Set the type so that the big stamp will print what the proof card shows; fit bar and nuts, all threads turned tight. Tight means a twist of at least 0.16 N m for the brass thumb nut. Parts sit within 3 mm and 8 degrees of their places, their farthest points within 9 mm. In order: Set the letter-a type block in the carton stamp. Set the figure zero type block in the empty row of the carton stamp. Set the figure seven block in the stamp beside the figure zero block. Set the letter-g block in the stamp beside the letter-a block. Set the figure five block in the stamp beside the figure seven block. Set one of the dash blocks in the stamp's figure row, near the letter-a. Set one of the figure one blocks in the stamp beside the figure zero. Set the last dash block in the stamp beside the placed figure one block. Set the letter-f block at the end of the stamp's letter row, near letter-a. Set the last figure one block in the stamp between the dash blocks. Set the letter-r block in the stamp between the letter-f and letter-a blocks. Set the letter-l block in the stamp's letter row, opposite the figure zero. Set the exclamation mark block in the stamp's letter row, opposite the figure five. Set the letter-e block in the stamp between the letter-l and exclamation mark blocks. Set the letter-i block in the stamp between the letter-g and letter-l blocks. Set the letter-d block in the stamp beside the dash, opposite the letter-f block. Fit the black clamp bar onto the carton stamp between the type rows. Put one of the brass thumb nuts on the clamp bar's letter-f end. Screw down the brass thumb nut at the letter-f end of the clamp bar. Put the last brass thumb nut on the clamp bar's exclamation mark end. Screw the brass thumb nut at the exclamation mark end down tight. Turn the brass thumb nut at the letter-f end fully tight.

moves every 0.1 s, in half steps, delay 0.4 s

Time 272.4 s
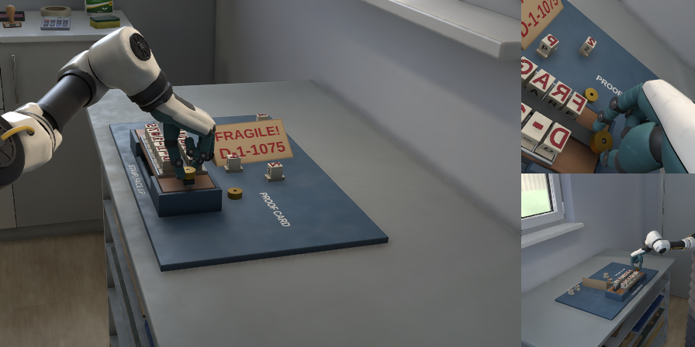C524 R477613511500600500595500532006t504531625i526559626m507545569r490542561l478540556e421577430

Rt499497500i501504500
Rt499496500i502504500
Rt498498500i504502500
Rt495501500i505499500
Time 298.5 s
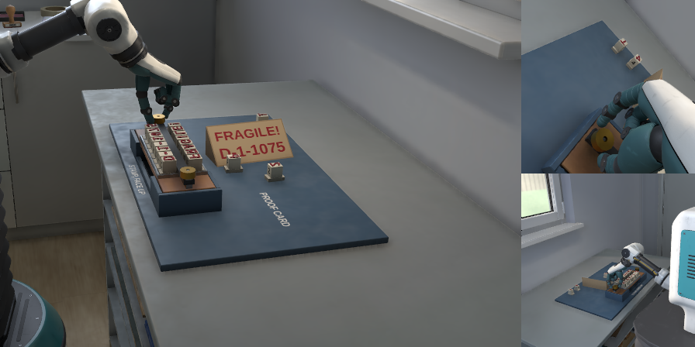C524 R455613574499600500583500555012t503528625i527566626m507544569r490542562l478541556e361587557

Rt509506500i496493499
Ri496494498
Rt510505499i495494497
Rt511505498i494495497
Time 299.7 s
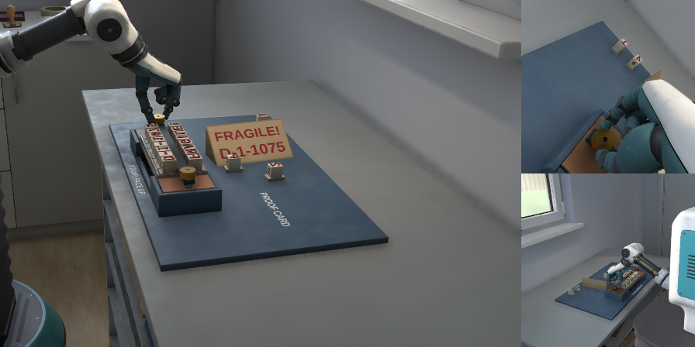C524 R455613574499600501583500555010t511530624i518564625m507544569r490542562l478541556e361587557

Rt493498500i507501500
Rt488503500i512497500
Rt486507500i513493500
Rt491508500i509493500
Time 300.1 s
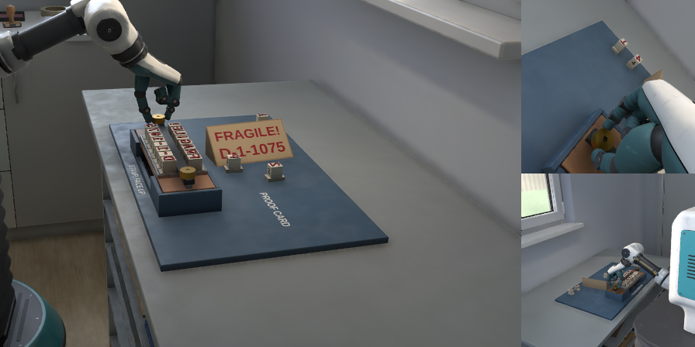C524 R455613574499600500583500555014t514527624i515568625m507544569r490542562l478541556e361587557

Rt498509499i502492499
Rt505510499i496491498
Rt508510499i494490498
Rt509506500i495493498
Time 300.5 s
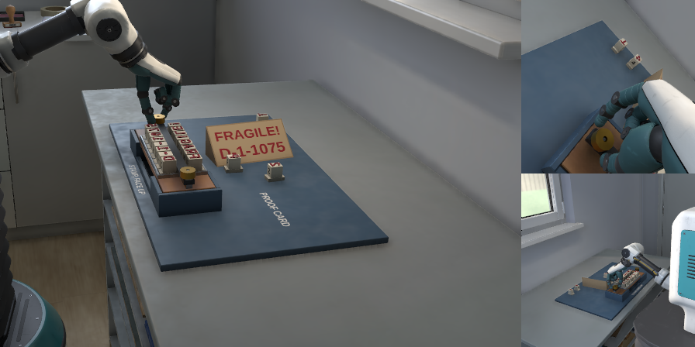C524 R455613574499600500583500555008t499531625i530563625m507544569r490542562l478541556e361587557

hold
Rt509505499i495494497
Rt510505498i494494497
Rt512506498i494494497
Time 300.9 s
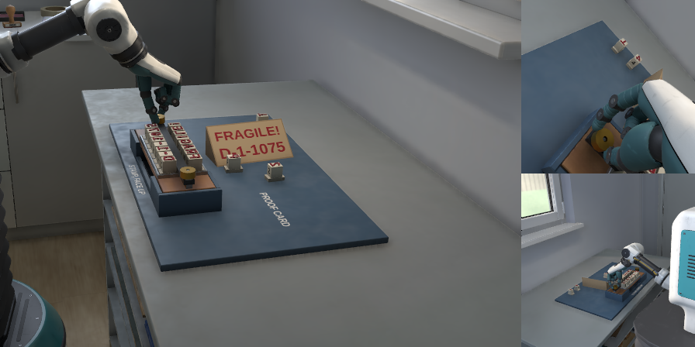C524 R455613574499600500583500555001t501536624i528559625m507544569r490542562l478541556e360587557

Rt512507498i494493497
Rt511508498i494493498
Rt510509497
Rt509510497i497491497
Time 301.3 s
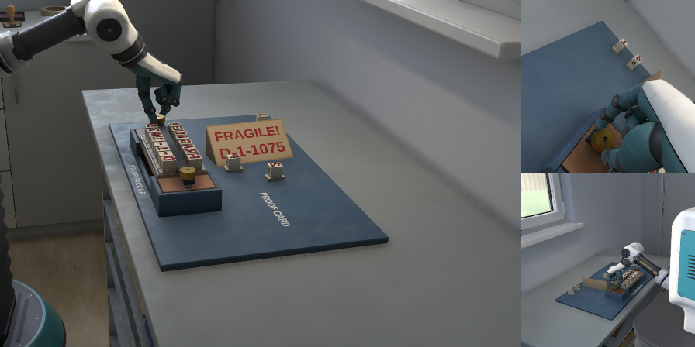C524 R455613574499600501583500555006t505532624i523562625m507544569r490542562l478541556e361587557

Rt504499500i498501500
Rt502496500i499504500
Rt500496500i500504500
Rt495497500i504502500
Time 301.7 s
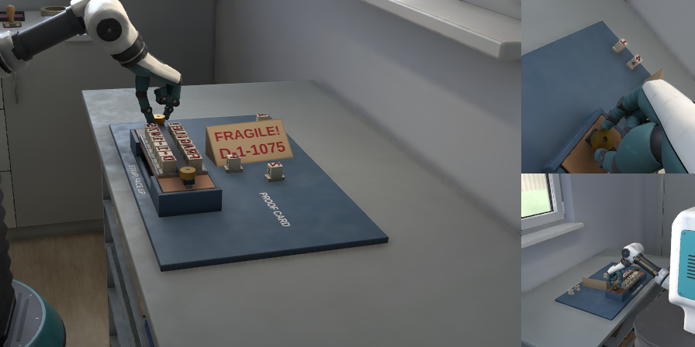C524 R455613574500600500583500555010t513530624i516565626m507544569r490542562l478541556e361587557

Rt489501500i510499500
Rt486505500i514495500
Rt488508500i512493500
Rt495508500i505492499
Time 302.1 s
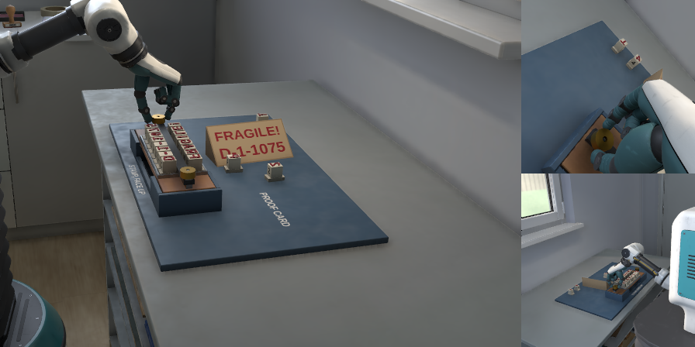C524 R455613573499600500583500555016t513526624i516569626m507544569r490542562l478541556e361587557

Rt503510499i498491498
Rt508511499i494490498
Rt509507499
Ri495494498
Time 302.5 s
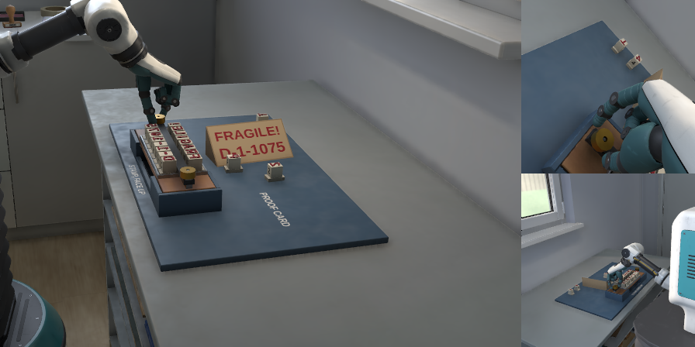C524 R455613574499600500583500555006t498532625i531562626m507544569r490542562l478541556e360587557

Rt509505499
Rt510505499i495494497
Rt511506498i494494497
Rt511507498i493494497
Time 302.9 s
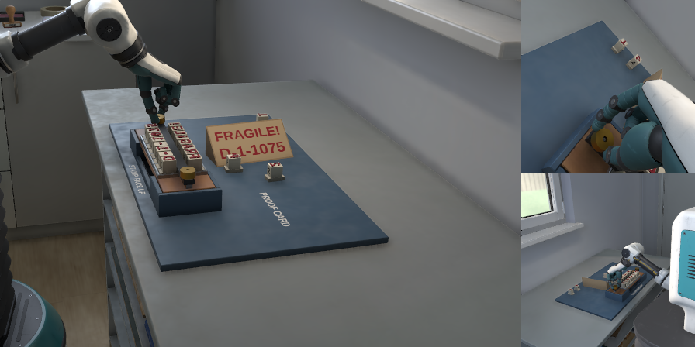C524 R455613574499600500583500555001t501536624i528559626m507544569r490542562l478541556e360587557

Rt512508497i494493497
Ri495492497
Rt509510497i496491497
Rt504500500i497500500
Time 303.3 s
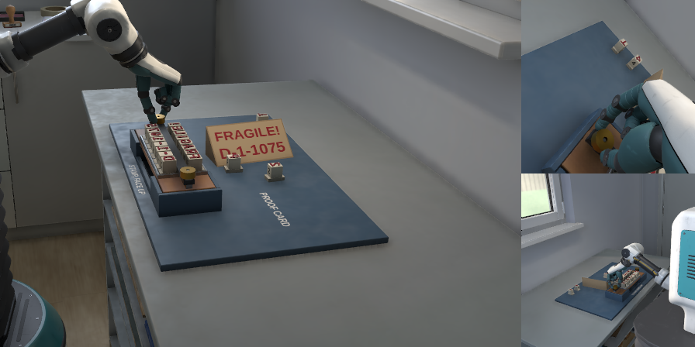C524 R455613574499600501583500555006t505532624i523562625m507544569r490542562l478541556e360587557

Rt503498500i499503500
Rt501496500i500504500
Rt498497500i502503500
Rt492499500i508500500
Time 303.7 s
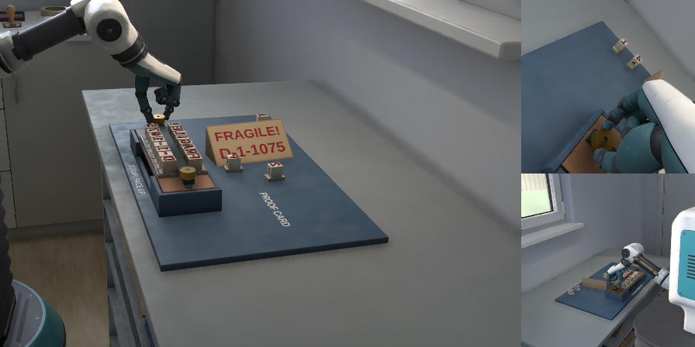C524 R455613574499600500583500555011t513529624i515565625m507544569r490542562l478541556e361587557

Rt487504500i513496500
Rt486507500i513493500
Rt492508500i508493500
Rt500509499i500492499
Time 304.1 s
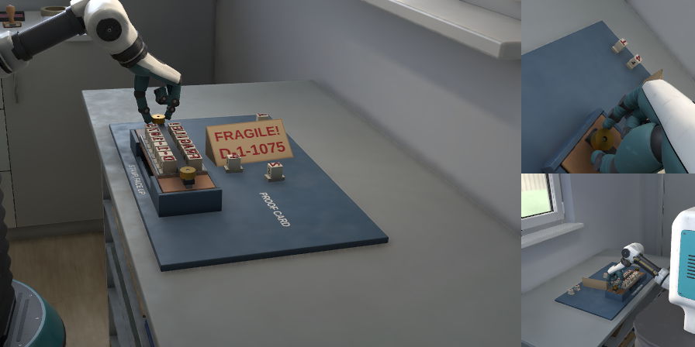C524 R455613573499600500583500555016t513526624i516569626m507544569r490542562l478541556e361587557

Rt507510499i495490498
Rt508510499i494490497
Rt509506500i496493498
Ri496494498
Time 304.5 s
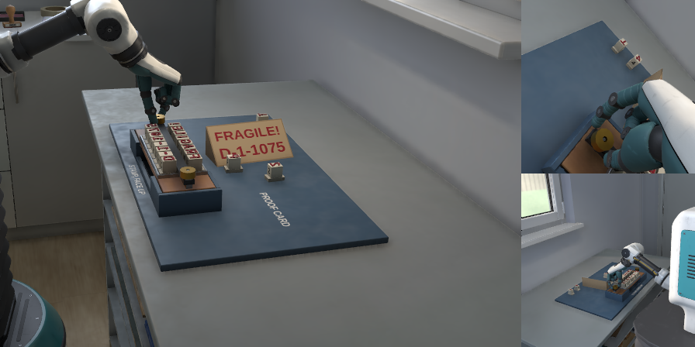C524 R455613574499600500583500555005t498533625i531562626m507544569r490542562l478541556e361587557

Rt510505499i495494498
Rt510505498i494494497
Rt511506498i493494497
Rt512507498i494493497
Rt511508497i494493497
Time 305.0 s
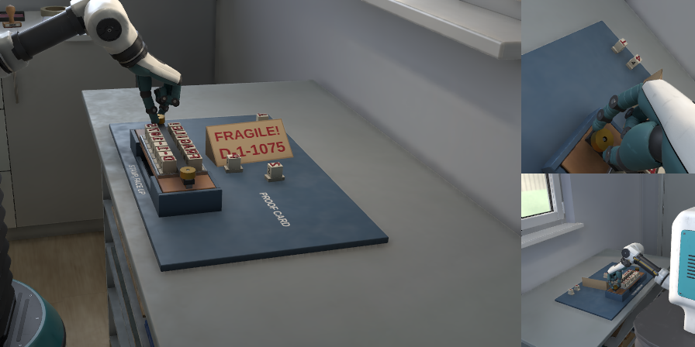C524 R455613574499600500583500555002t502535625i527559626m507544569r490542562l478541556e361587557

Rt511509497
Ri497491497
Rt503499500i498501500
Rt501496500i499504500
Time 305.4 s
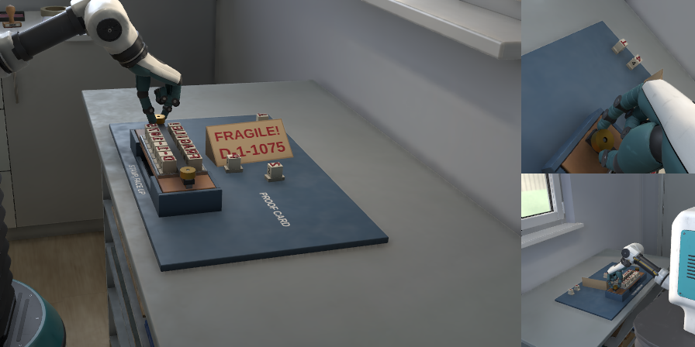C524 R455613574499600501583500555009t508531625i520564626m507544569r490542562l478541556e361587557

Rt499496500i501504500
Rt494498500i505502500
Rt489502500i511498500
Rt486506500i514494500
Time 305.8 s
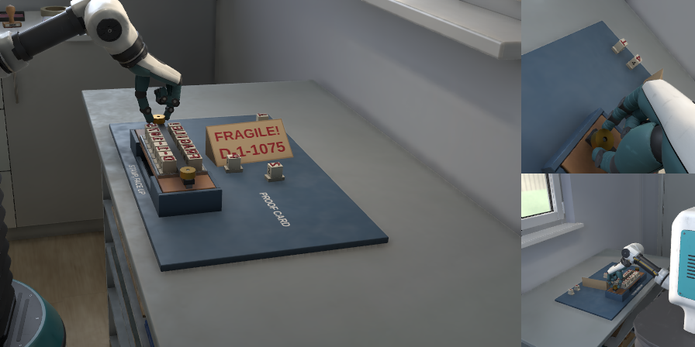C524 R455613574499600500583500555011t514529624i515565625m507544569r490542562l478541556e361587557

Rt489508500i510492500
Rt496508499i503492499
Rt504510499i497491498
Rt508510499i494490497
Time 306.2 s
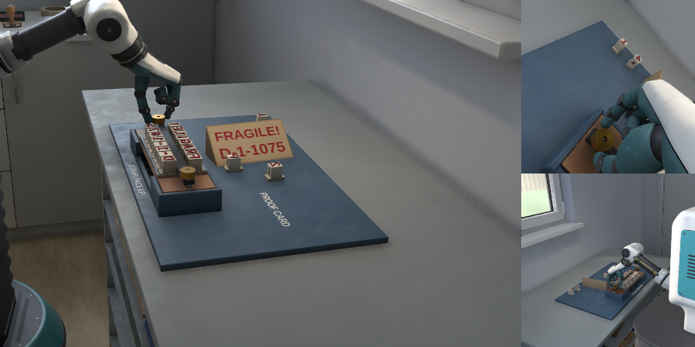C524 R455613574499600500583500555015t508526624i521568626m507544569r490542562l478541556e361587557

Rt509506500i495493498
hold
Rt510505499i496494498
R498498501t510505499i495494498
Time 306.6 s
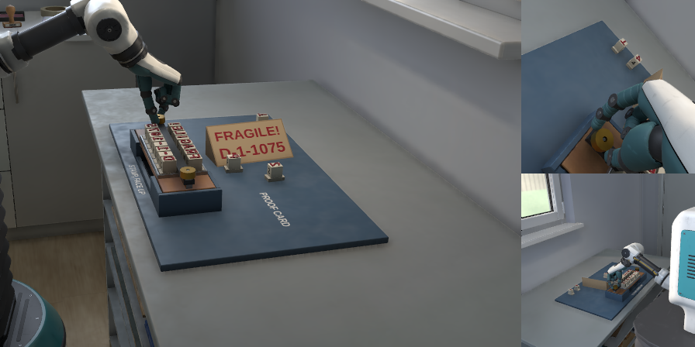C524 R455613574499600500583500555001t500536624i529559625m507544569r490542562l478541556e360587557

Rt511505498i494494497
Rt512506498i494494497
Rt512508498i494493497
Rt511509497i495492497
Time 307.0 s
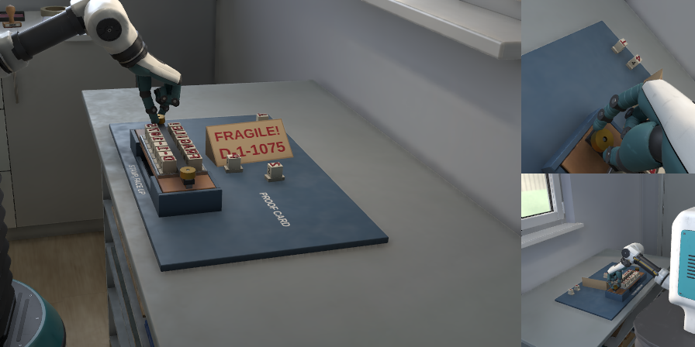C524 R455613574499600500583500555003t502534624i526560625m507544569r490542562l478541556e361587557

Rt509510497i496491497
Rt504500500i497501500
Rt502497500i498503500
Rt501496500i500504500
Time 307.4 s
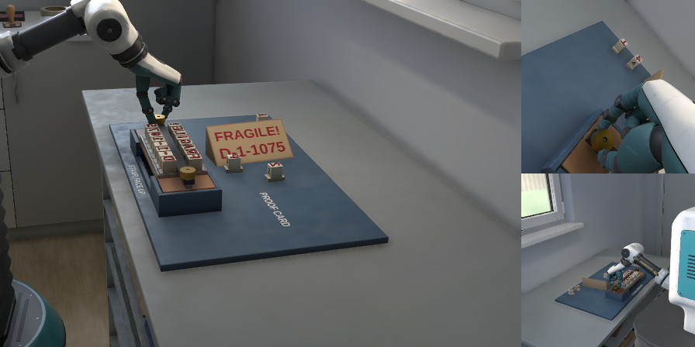C524 R455613574500600500583500555009t508531624i520564625m507544569r490542562l478541556e361587557

Rt497497500i503503500
Rt491500500i509500500
Rt486505500i513495500
Rt487508500i513493500
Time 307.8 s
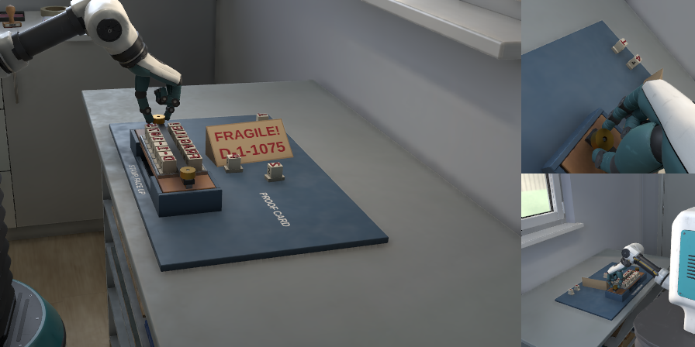C524 R455613573499600500583500555012t514528624i515567625m507544569r490542562l478541556e361587557

Rt493508500i506492500
Rt502509499i499492499
Rt508510499i495490498
Rt508509498i494491497
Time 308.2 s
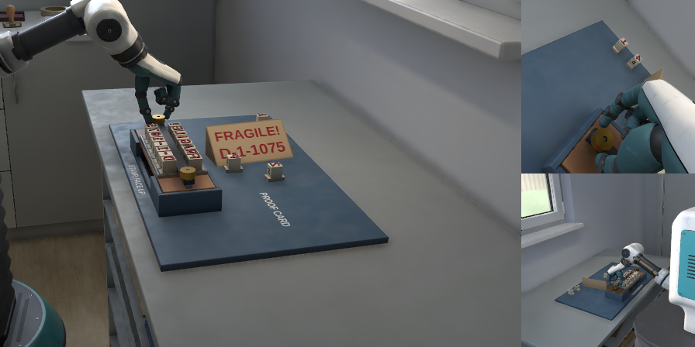C524 R455613573499600500583500555014t505527625i524567625m507544569r490542562l478541556e360587557

Rt508506500i495493498
Rt509505500
Rt510505499i495494497
Rt511505498i495494497
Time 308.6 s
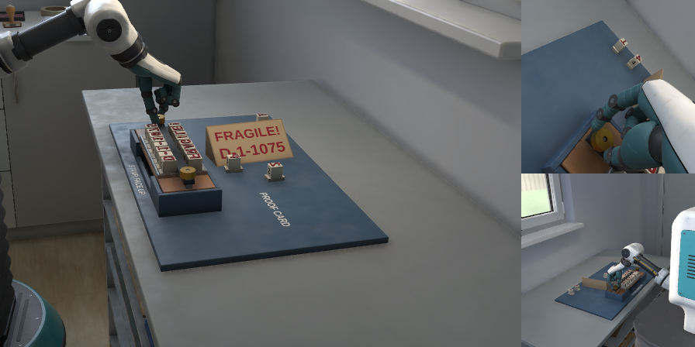C524 R455613573499600500583500555001t501536624i529559625m507544569r490542562l478541556e360587557

Rt512506498i494494497
Rt512507497i494493497
Rt511509497i494492497
Rt509510497i495491497
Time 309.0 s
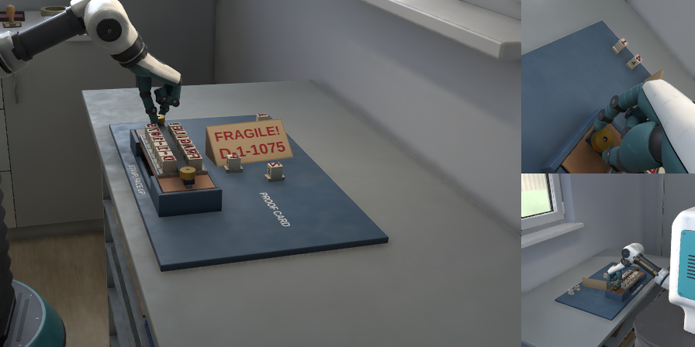C524 R455613574499600500583500555003t502534625i526560626m507544569r490542562l478541556e360587557

Rt507510497
Rt502498500i498502500
Rt501496500i500505500
Rt499496500i502504500
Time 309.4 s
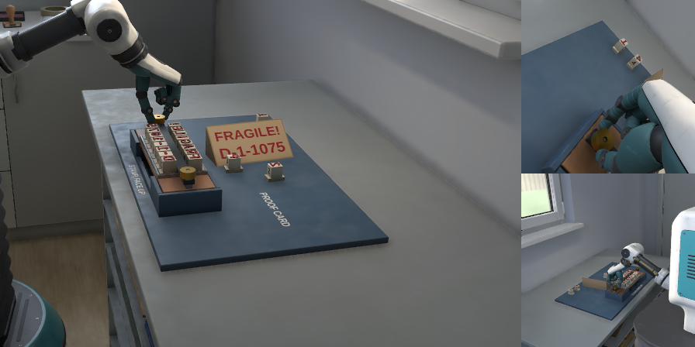C524 R455613574499600501583500555009t510530624i519564626m507544569r490542562l478541556e360587557

Rt493499500i507501500
Rt488503500i512497500
Rt485507500i513494500
Rt491508500i509493500
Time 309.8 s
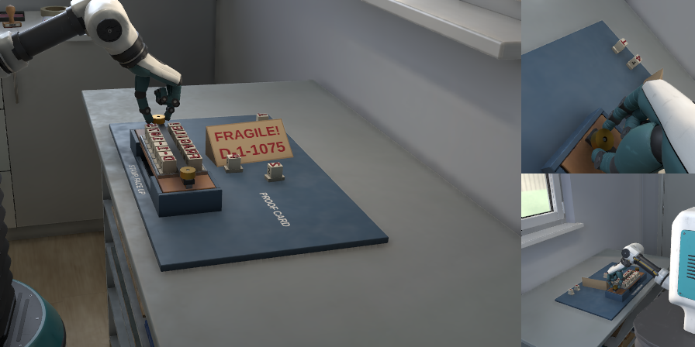C524 R455613574499600500583500555013t514528624i515567625m507544569r490542562l478541556e360587557

Rt498509499i502492499
Rt506510499i496490498
Rt508510499i494490497
Rt509506500i495493498
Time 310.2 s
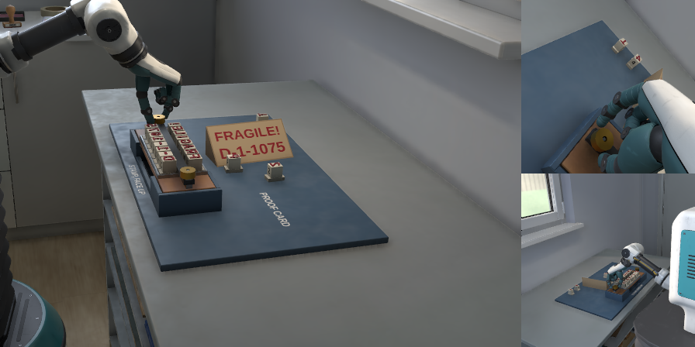C524 R455613573499600500583500555012t502529625i527566626m507544569r490542562l478541556e360587557

hold
Rt509505499i495494498
Rt510505499i494494498
Rt512505498i494494497
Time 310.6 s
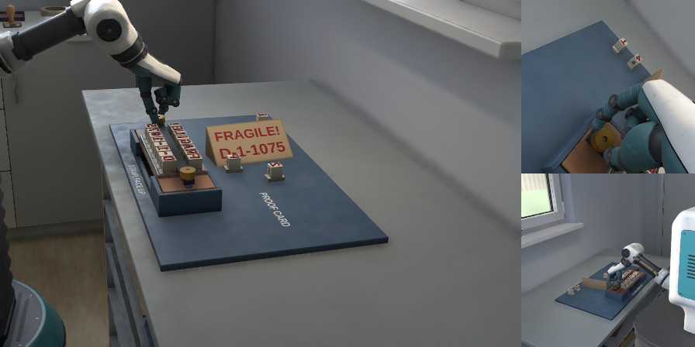C524 R455613573499600500583500555001t501536624i528559625m507544569r490542562l478541556e361587557

Rt512507498i494493497
Rt512508497i495493497
Rt510509497i495492497
Rt509510497
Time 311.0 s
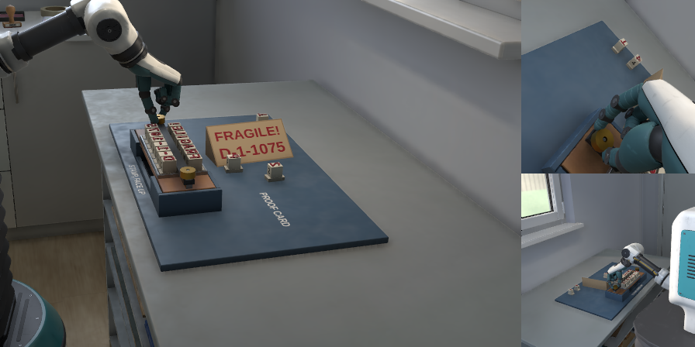C524 R455613574499600500583500555004t503534624i525561626m507544569r490542562l478541556e361587557

Rt503499500i497501500
Rt501496500i499504500
Rt500496500i500504500
Rt496498500i505502500
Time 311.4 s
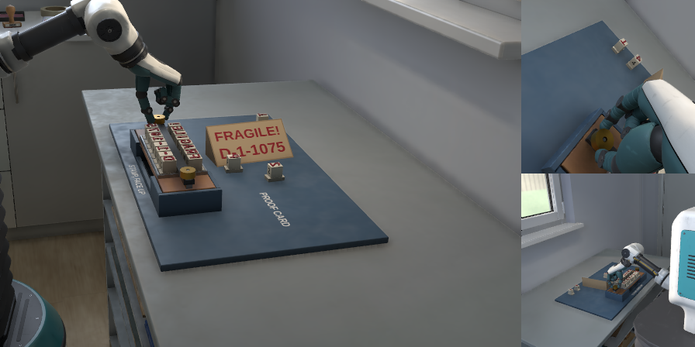C524 R455613574499600501583500555010t511530624i518565626m507544569r490542562l478541556e361587557

Rt490501500i510499500
Rt486505500i514495500
Rt487507500i511493500
Rt495508499i505492499
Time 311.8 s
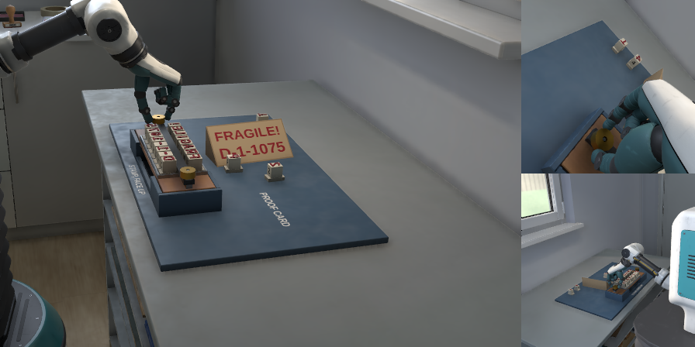C524 R455613573499600500583500555016t514526624i515569625m507544569r490542562l478541556e360587557

Rt503510499i498491498
Rt508511499i494490498
Rt509506500
hold
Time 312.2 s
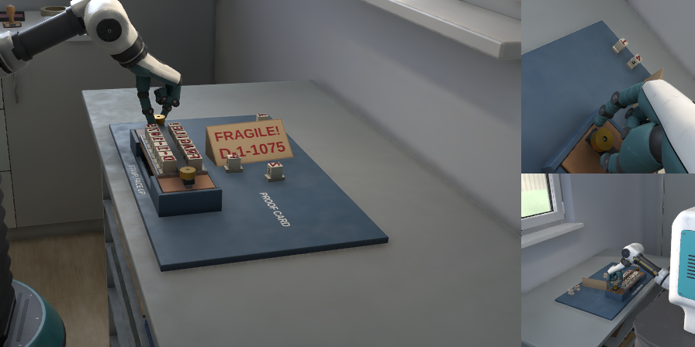C524 R455613573499600500583500555010t500530625i530565626m507544569r490542562l478541556e360587557

Rt509505499i496494497
Rt510505499i495494497
Rt511506498i494495497
Rt511506498i493494497
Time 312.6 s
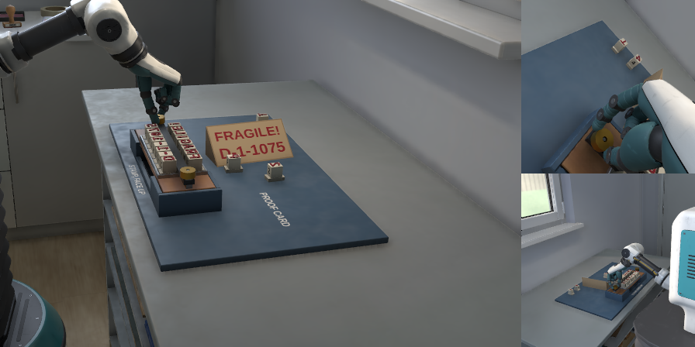C524 R455613574500600500583500555001t501536624i528559625m507544569r490542562l478541556e361587557

Rt512507498i494493498
Rt511509498i495492498
Rt509510497i496491497
Rt504500500i496500500
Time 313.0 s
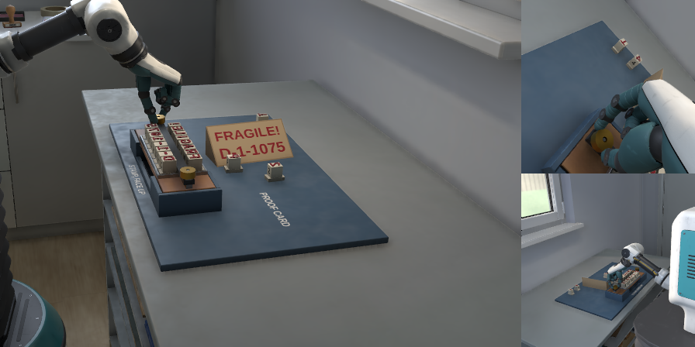C524 R455613574499600501583500555005t504533624i525561625m507544569r490542562l478541556e361587557

Rt502497500i498503500
Rt502496500i500504500
R497498502t499497499i503503499
Rt492499499i508500499
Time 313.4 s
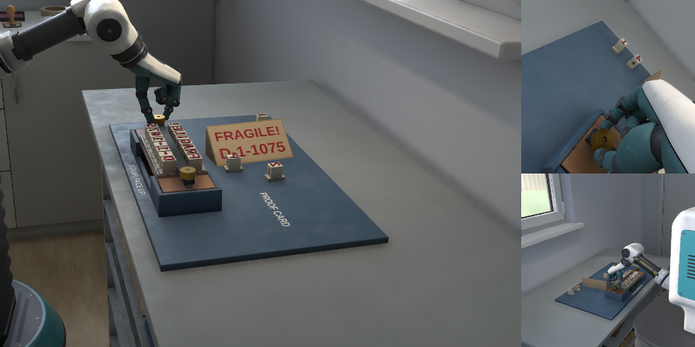C524 R455613574500600501583500555010t513530625i516565626m507544569r490542562l478541556e361587557

Rt486504500i512496500
Rt486507500i513493500
Rt492508500i508493500
Rt500509500i500492499
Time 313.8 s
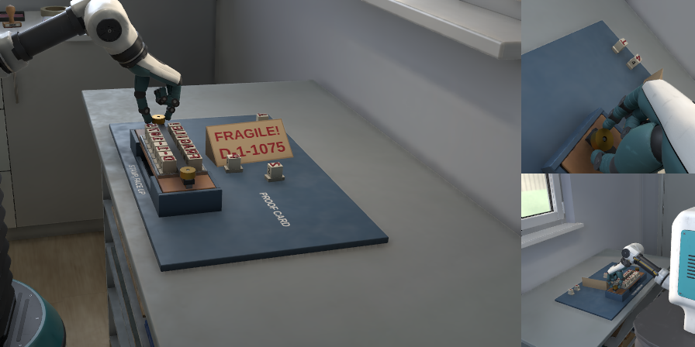C524 R455613573499600500583500555015t514526624i516569625m507544569r490542562l478541556e360587557

Rt506510499i495491498
Rt508510499i494490498
Rt509506500i496494499
Ri496494498
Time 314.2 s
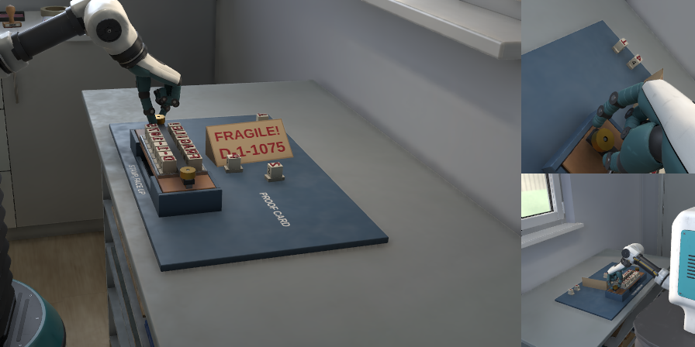C524 R455613574499600500583500555007t499532624i531562625m507544569r490542562l478541556e360587557

Rt509505499i495494497
Rt511505498i495495497
Rt511506498i494494497
Rt512507497i494494497
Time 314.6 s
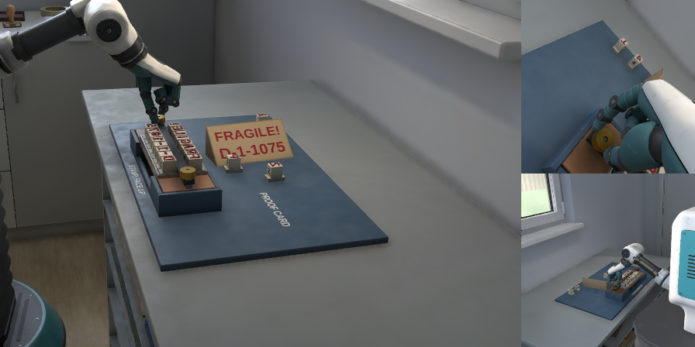C524 R455613574500600500583500555001t501536624i528559626m507544569r490542562l478541556e360587557

Rt511508497i494493497
Rt510509497i495492497
Ri497491498
Rt503499500i498501500
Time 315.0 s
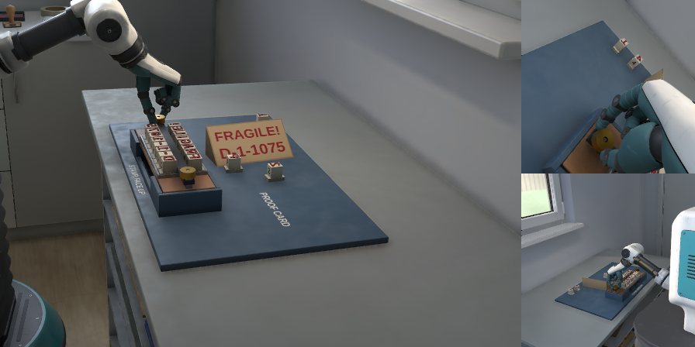C524 R455613574499600500583500555006t505532624i523562625m507544569r490542562l478541556e360587557

Rt501496500i499504500
Rt500496500i501504500
Rt495498500i506502500
Rt489502500i511498500
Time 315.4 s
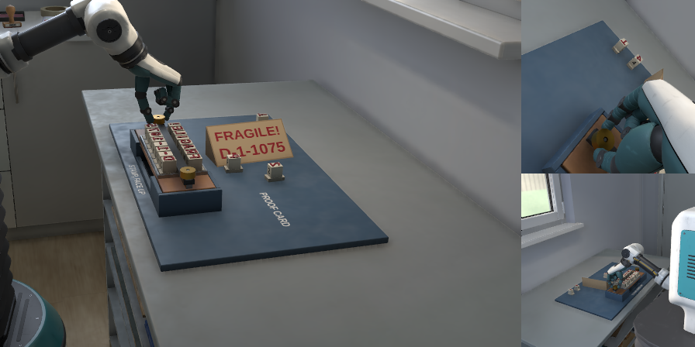C524 R455613574499600500583500555010t513530624i515565625m507544569r490542562l478541556e360587557

Rt486506500i514494500
Rt489508500i510492500
Rt496508500i503492499
Rt504510499i497491498
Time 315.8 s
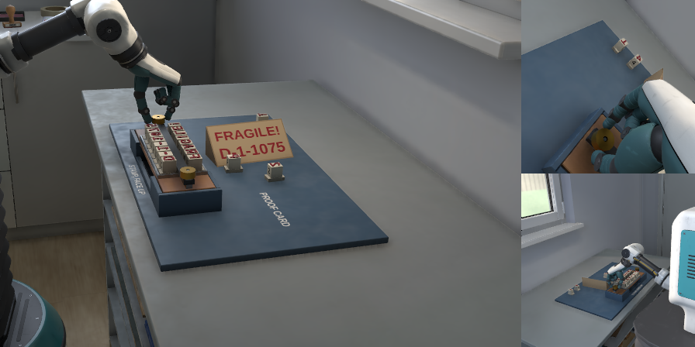C524 R455613574499600500583500555016t511526624i519569625m507544569r490542562l478541556e360587557

Rt508510499i494490498
Rt509506500i495493499
Ri496494498
Rt509505499i496494497
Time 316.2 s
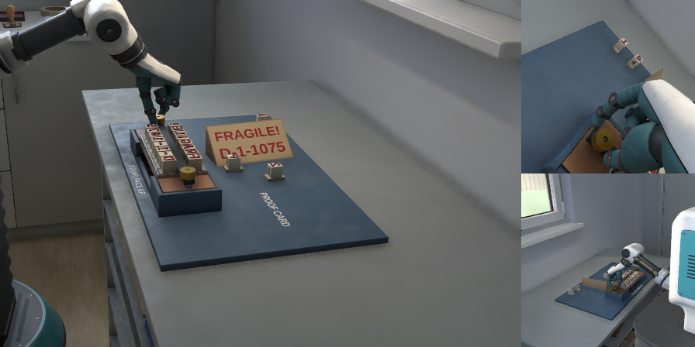C524 R455613574499600500583500555005t499533624i530561625m507544569r490542562l478541556e360587557

Rt510506498i495494497
Rt511506498i494494497
Rt512507498i494494497
Rt512508498i494493497
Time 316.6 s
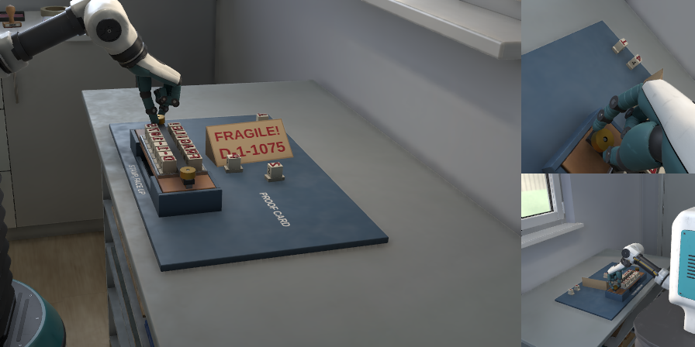C524 R455613574500600501583500555002t501535625i527559626m507544569r490542562l478541556e360587557

Rt511509497i495492497
Rt509510497
Rt504500500i497500500
Rt502497500i499503500
